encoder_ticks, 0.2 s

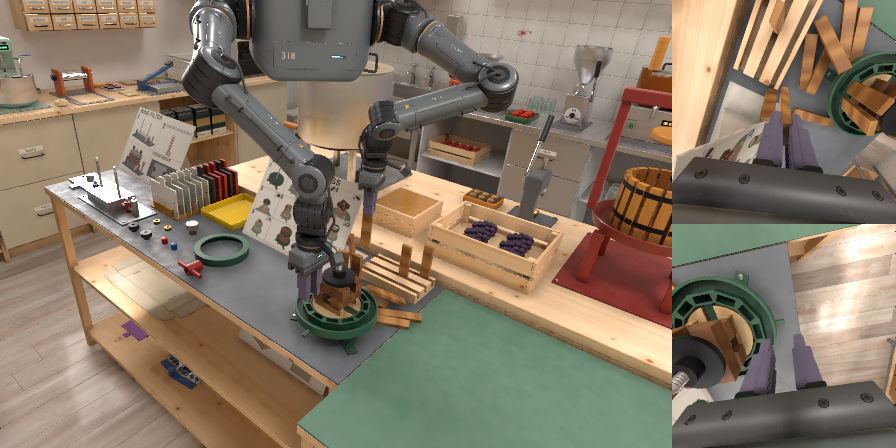R joints 76 8 -122 66 -55 0 -65, 500 -81 181, 0 -1 -100, 61 -80 1, 24. L joints 68 34 -114 129 -71 -36 56, 225 143 247, 0 -1 -100, 81 -59 1, 11. Torso joints 747. Base. Camera 1358 -256 817, -86 23 -46, 23 97 5
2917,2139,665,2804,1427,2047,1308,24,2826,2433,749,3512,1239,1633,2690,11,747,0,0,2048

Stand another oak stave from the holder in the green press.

2916,2139,665,2804,1428,2046,1309,24,2949,2317,728,3505,1234,1747,2932,0,747,0,0,2048
